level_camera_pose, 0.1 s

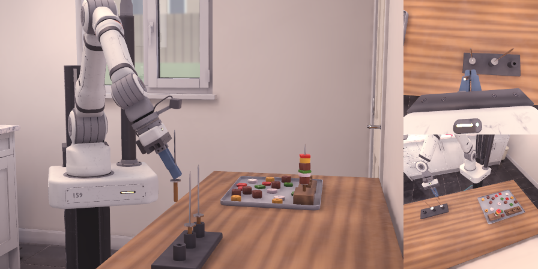R -64 262 1369, 49 87 -5, -11 1 -99, 3. Base. Camera 432, 0 12 99, 100 0 0
R484565592549587495489501401003 B500500500

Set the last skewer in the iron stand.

R481567578549587492484501401000
